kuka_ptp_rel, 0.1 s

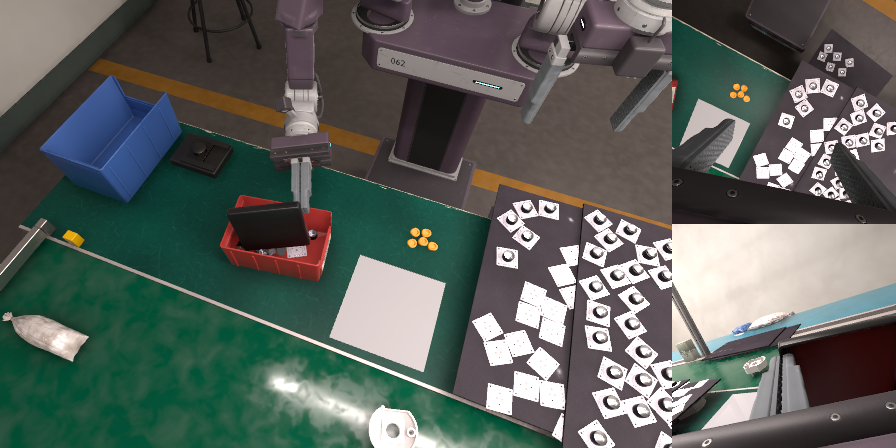R joints 15 58 118 142 84 10, 601 -164 146, 92 39 -5, 38 -91 -14, 2. L joints 1 27 47 0 106 14, 456 190 362, 0 0 -100, -26 97 0, 110. Torso joints 576. Camera 951 31 766, -47 -17 -87, -36 93 1

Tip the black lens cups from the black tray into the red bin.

R: GRIP(0.0)
